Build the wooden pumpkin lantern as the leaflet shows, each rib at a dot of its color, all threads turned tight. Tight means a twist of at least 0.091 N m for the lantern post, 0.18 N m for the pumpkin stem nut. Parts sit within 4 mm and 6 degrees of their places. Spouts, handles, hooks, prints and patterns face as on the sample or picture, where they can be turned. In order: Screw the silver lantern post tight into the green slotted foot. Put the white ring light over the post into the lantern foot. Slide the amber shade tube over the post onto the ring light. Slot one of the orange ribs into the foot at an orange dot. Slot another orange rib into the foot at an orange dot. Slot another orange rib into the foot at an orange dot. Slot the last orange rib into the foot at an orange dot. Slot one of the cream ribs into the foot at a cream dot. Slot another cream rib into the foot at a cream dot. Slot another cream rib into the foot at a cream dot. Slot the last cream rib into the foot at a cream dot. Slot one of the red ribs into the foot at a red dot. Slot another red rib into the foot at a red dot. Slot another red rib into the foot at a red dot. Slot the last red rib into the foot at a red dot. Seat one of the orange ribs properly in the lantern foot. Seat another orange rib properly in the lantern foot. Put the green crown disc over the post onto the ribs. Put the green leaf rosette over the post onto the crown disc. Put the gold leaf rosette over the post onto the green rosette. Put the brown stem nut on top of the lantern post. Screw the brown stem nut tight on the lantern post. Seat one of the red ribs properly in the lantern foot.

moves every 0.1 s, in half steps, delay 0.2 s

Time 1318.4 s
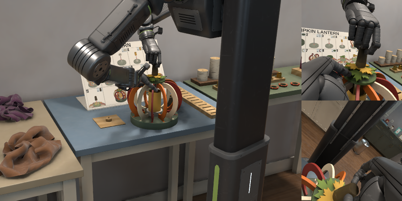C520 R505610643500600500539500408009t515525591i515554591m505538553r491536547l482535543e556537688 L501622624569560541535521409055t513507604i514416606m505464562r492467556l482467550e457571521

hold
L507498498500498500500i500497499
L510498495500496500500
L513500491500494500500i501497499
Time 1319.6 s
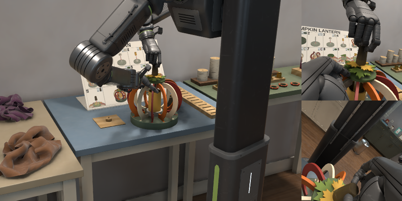C520 R505610643500600500539500408009t515525591i515554591m505538553r491536547l482535543e556537688 L502623624568560542537521409055t513507604i512416605m505464562r492467556l482467550e458572520

hold
Li502495498
Li502494498
hold
Li502493497
Li501493497
L501498502500504500500i501493497
L499498504500506500500i501492497
L497498503500508500500
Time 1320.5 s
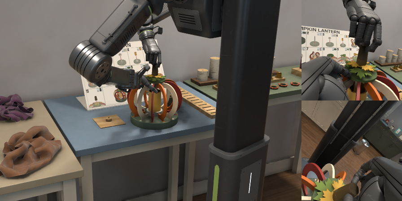C520 R505610643500600500539500408009t515525591i515554591m505538553r491536547l482535543e556537688 L501623624569560541536520409055t513507604i513416606m505464562r492467556l482467550e458572521

L497500503500508500500i502491496
L497500503500508500500
L497498503500508500500
L497498503499508502500
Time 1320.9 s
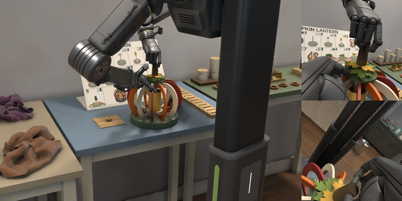C520 R505610643500600500539500408009t515525591i515554591m505538553r491536547l482535543e556537688 L501623624570560539533520408057t513507604i513412604m505464562r492467556l482467550e457572522

L495498503499508502500
L496500501499508502500i500497498
L496500501500508500500i499498498
L497500503500508500500i499502501
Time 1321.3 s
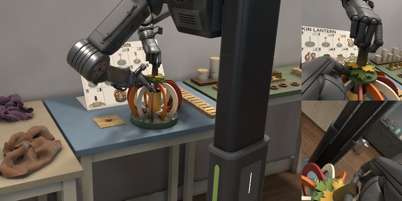C520 R505610643500600500539500408009t515525591i515554591m505538553r491536547l482535543e556537688 L500623625571560536529520407057t513507604i514411604m505464562r492467556l482467550e456572523

L497498503500508500500i499503501
L497498503500508500500
L497500503500508500500
L495500503500506500500i500501500e490496514
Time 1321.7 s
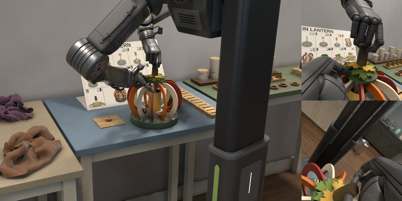C520 R505610643500600500539500408009t515525591i515554591m505538553r491536547l482535543e556537688 L499623625573560532525520405056t513507604i513413604m505464562r492467556l482467550e455572524

L495498503500506500500e490496514
L498498501
hold
hold
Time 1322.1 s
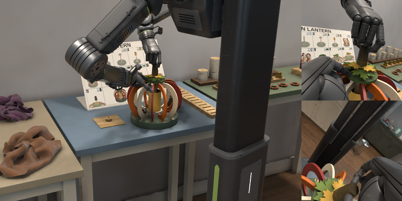C520 R505610643500600500539500408009t515525591i515554591m505538553r491536547l482535543e556537688 L498623626574560530522520405055t513507604i513415605m505464562r492467556l482467550e454571526

hold
L501500504
L501500511
L505500512
L509500511
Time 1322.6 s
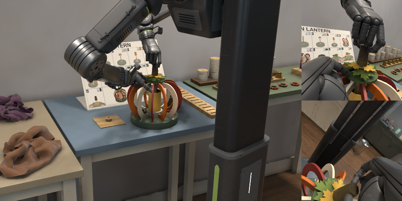C520 R505610643500600500539500408009t515525591i515554591m505538553r491536547l482535543e556537688 L498623626575560529521520404055t513507604i513414605m505464562r492467556l482467550e454571526

L510498507
hold
hold
hold
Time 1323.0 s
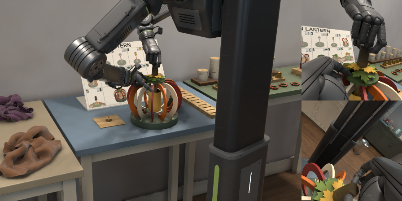C520 R505610643500600500539500408009t515525591i515554591m505538553r491536547l482535543e556537688 L499623628575560529521520404055t513507604i513414605m505464562r492467556l482467550e453572528

hold
hold
hold
L504500499i500501500
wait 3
L500500500502504501500i500502500
L499500502502506501500i500503501
L498498501500508500500i501505501
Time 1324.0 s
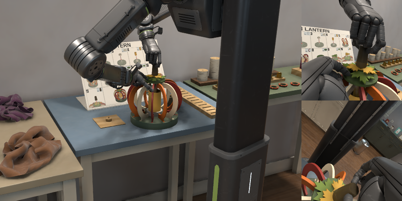C520 R505610643500600500539500408009t515525591i515554591m505538553r491536547l482535543e556537688 L499623628574560529521520404055t513507604i512414604m505464562r492467556l482467550e453572528

L497498503500508500500i501506502
L497498503500508500500i501507502
L497498503500508500500i501507502
L498498501499508502500i501507501
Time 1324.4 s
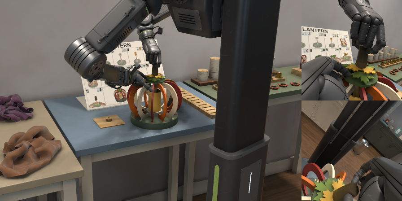C520 R505610643500600500539500408009t515525591i515554591m505538553r491536547l482535543e556537688 L499623628575560527518521404054t513507604i513417605m505464562r492467556l482467550e453572529

L499498502499508502500
L499500502500508500500
L499500504500508500500i500504501
L497500503500508500500
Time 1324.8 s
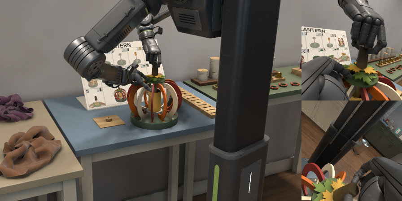C520 R505610643500600500539500408009t515525591i515554591m505538553r491536547l482535543e556537688 L498623629576560523513521403052t513507604i513422606m505464562r492467556l482467550e452572530

L497500503500508500500
L497500503500508500500
L499500504500510500500i499502500
L499500504
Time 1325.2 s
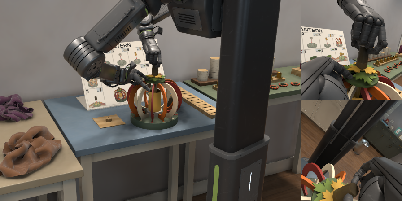C520 R505610643500600500539500408009t515525591i515554591m505538553r491536547l482535543e556537688 L497623629577560520509521403051t513507604i514424607m505464562r492467556l482467550e452572532

L499500504500508500500i499500499
L499500504500508500500
L497500503500510500500i499499499
L497500503499508502500i499499500
